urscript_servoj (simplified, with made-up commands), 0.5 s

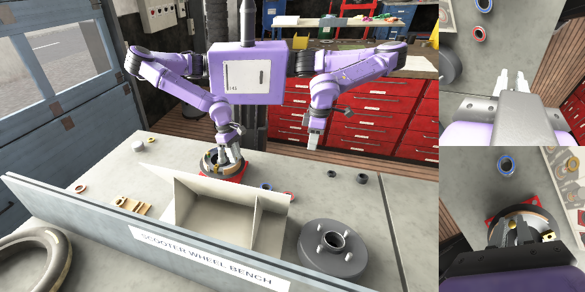R joints 115 31 55 124 -78 -53 -137, 399 -29 95, 14 26 -95, 88 -48 0, 24. L joints 121 69 61 127 -50 -101 -17, 400 249 173, 0 0 -100, -97 23 0, 21. Torso joints 821. Base. Camera 1104 50 672, -79 -16 -59, -15 99 -7
right: servoj([2.0065, 0.5420, 0.9672, 2.1629, -1.3548, -0.9276, -2.3955])
right: rq_move(191)
left: servoj([2.1190, 1.2013, 1.0653, 2.2241, -0.8643, -1.7659, -0.2923])
left: rq_move(199)
set_torso([0.821])
set_base([0.000, 0.000, 0.0000])

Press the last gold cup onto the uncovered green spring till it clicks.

right: servoj([2.0687, 0.4579, 1.0079, 2.0878, -1.0813, -1.1026, -2.4365])
right: rq_move(190)
left: servoj([2.1185, 1.2008, 1.0653, 2.2223, -0.8641, -1.7657, -0.2938])
